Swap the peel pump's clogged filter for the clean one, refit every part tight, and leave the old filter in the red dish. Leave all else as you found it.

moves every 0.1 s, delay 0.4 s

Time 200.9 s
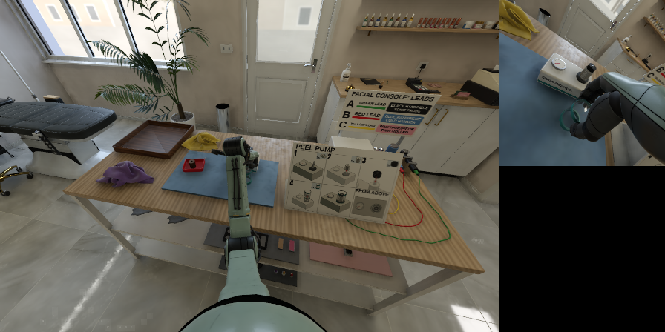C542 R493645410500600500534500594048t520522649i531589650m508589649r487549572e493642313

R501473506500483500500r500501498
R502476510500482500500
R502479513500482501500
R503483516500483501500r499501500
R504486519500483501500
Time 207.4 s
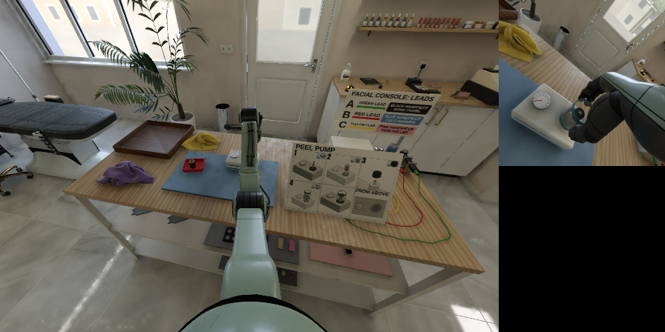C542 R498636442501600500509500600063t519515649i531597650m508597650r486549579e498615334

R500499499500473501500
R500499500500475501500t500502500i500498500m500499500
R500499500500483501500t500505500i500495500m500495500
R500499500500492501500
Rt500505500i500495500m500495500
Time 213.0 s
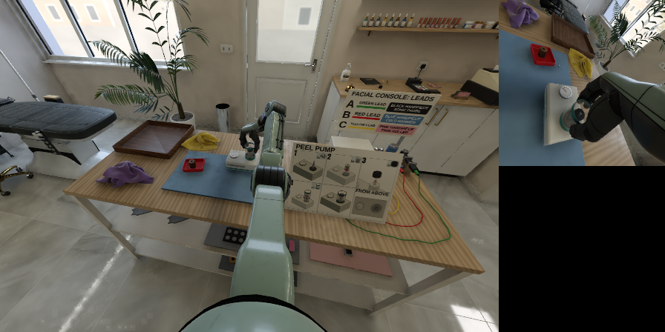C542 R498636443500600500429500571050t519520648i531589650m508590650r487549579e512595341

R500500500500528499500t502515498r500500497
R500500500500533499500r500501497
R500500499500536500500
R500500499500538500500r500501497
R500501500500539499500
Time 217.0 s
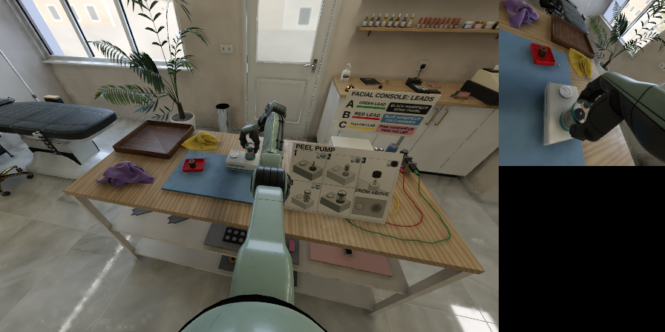C542 R498636443500600500429500571050t519520649i531590651m508590650r487548580e512596341

R500500500500522500500t502516498i499491499m500491498r500500496
R500500500499523500500r500500497
R500500500499529500500i499491498r500500497
R500500499500534499500r500501497
R500500499500537499500
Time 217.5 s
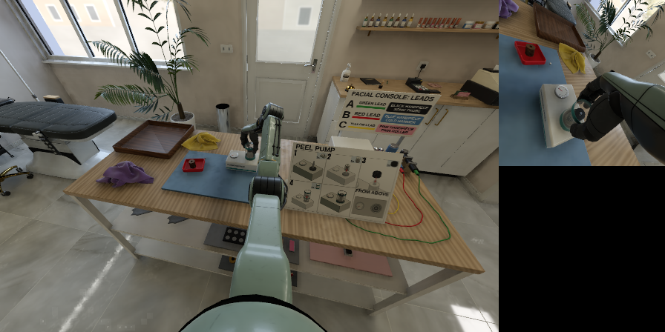C542 R498636443500600501445499583048t519522649i531589650m508590650r487548576e510603339

R499500499500538499500r500501497
R499500499500539499500
R499500500499538499500r500501497
R499500500499537499500
R500500499500536499500
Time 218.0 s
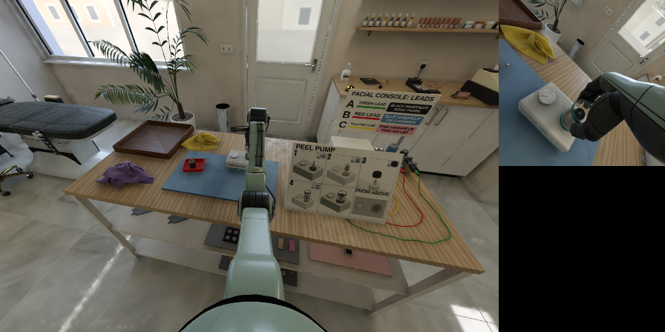C542 R498636443499600500510500600048t519522649i531589650m508589650r487549571e500615334

R500500499500532499500r500501499
R499500500499527499500
R499500500499525499500
R499500499499521499500t501509499i499495499m500495499
R499500499499513500500t500501500i500499500m500499500
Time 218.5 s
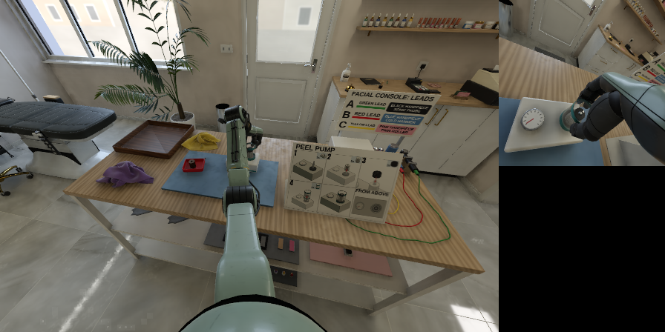C542 R498636443499600501567500575048t520522649i531589650m508589650r487550568e491611336

R499500499500505500500t500499500i500501500m500501500
R500500499500499500500
R500500499500493500500t500499500i500501500m500501500
R500500500500484500500t500499500i500501500m500501500
R500500500500478500500t500496500i500504500m500504500
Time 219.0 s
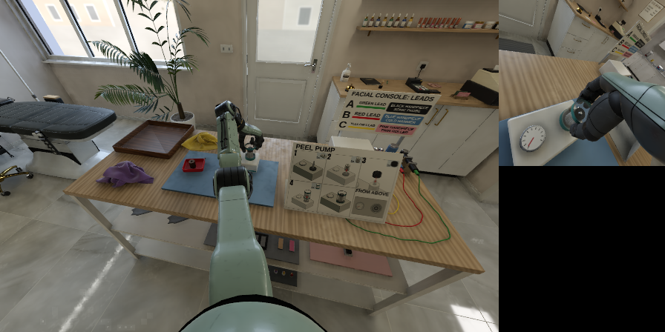C542 R498636443500600500589500546050t519521649i531590650m508590650r487551567e485596341

R500500500500476500500t500495500i499507500m500507500r500498505
R500500500500473500500i499505500m500505500r500499506
R500500500500468500500i500502500r500500508
R501500500500464500500r500499507
R501500500500462501500m500499500
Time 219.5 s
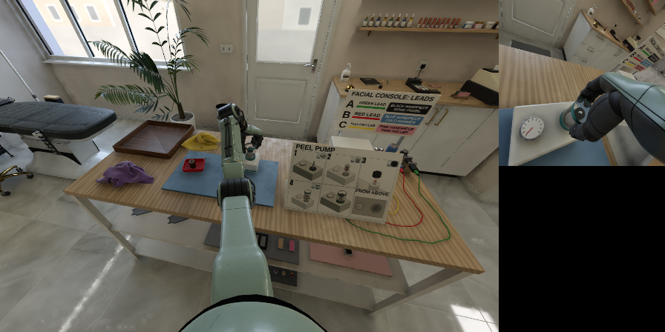C542 R498636443500600500574500567056t519518649i531594650m508594650r487551567e487605338

R501500500500462501500r500499503
R501500500500462501500r500499502
R501500501500463501500
R501499501500464502500r500500501
R500499500500467502500
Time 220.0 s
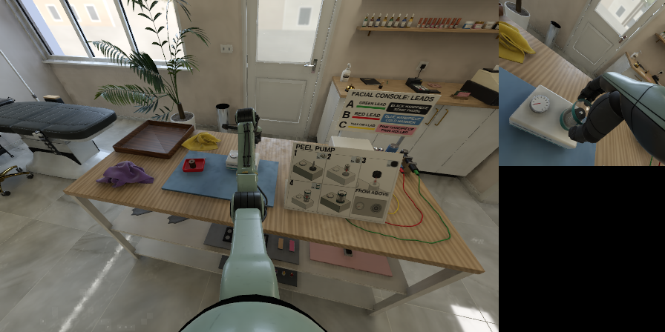C542 R498636443501600500519500598063t519515649i531597650m508597650r487549578e496615334

R501499500500471501500
R501500500500473501500
R500499499500477501500t500502500i500497500m500497500
R500499499499485501500t500505500i500495500m500494500
R500500500499493501500i500495500
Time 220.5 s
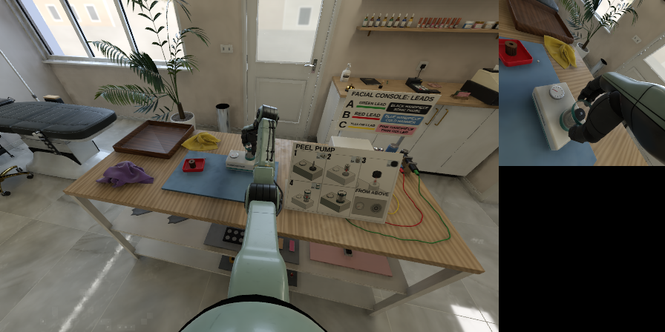C542 R498636443501600500453500588063t519515649i531597650m508597650r487548580e507609337

R500500500t500504500i500495500m500494500
R500500500500500500500t500504500i500494500m500494500
Rt500504500i500494500m500499500
Rt500499500i500498500m500500499
R500500499500503500500t500505499i499498499m500496498r500500499
